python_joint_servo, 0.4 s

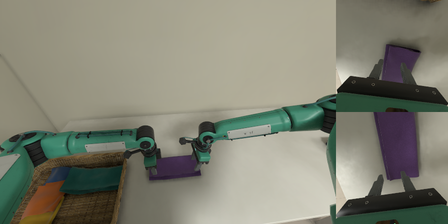R joints 100 45 -121 120 -92 60 -18, 469 -172 81, -3 12 -99, 100 3 -2, 48. L joints 77 28 -93 113 78 -81 -4, 466 29 80, -3 -11 -99, 100 1 -3, 48. Torso joints 639. Base. Head -5 36. Camera 142 -8 646, 80 -7 -59, -9 -100 0
right.servo_j([1.747, 0.777, -2.107, 2.099, -1.608, 1.041, -0.319])
right.gripper.move(0.048)
left.servo_j([1.341, 0.485, -1.616, 1.974, 1.357, -1.407, -0.062])
left.gripper.move(0.048)
torso.move(0.639)
base.move(0.000, 0.000, 0.000)
head.move(-0.087, 0.629)

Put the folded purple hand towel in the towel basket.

right.servo_j([1.714, 0.686, -2.068, 1.859, -1.416, 1.097, -0.526])
right.gripper.move(0.058)
left.servo_j([1.336, 0.431, -1.578, 1.738, 1.478, -1.422, -0.254])
left.gripper.move(0.058)
head.move(-0.086, 0.630)
